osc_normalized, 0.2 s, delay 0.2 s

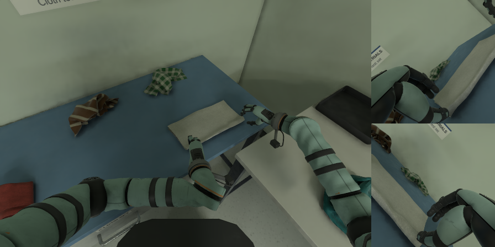R 543 -246 865, 40 32 -86, 67 54 51, 28, tips 13 19 104, 18 60 105, 3 60 105. L 404 -31 866, 50 10 -86, -84 -18 -51, 28, tips 12 -19 105, 18 -60 105, 3 -59 105. Base. Head 0 48. Camera 116 -2 1399, 60 0 -80, 0 -100 0

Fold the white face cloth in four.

[-0.002, 0.001, 0.006, 0.000, 0.000, 0.000, 0.29, 0.000, 0.000, 0.000, 0.000, 0.000, 0.000, 0.000, 0.000, 0.000, 0.000, 0.000, 0.000, 0.000, 0.000, 0.000, 0.30, 0.000, 0.000, 0.000, 0.000, 0.000, 0.000, 0.000, 0.000, 0.000, 0.000, 0.000, 0.000, 0.000, 0.000]
